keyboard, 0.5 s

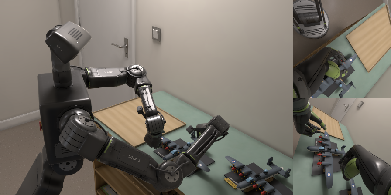R 239 823 1191, -3 99 17, -14 -17 98, 0, tips 21 44 80, 17 48 125, 6 44 74, -10 40 66, -22 38 59. L 68 846 1298, 51 39 77, 58 -81 2, 25, tips 15 -27 124, 24 -67 125, 6 -67 125, -10 -41 66, -21 -39 60. Base. Camera 969, 0 45 89, 100 -1 0

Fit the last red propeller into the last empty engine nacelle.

L> a13 r1 w52 k24 q31 j7 x1
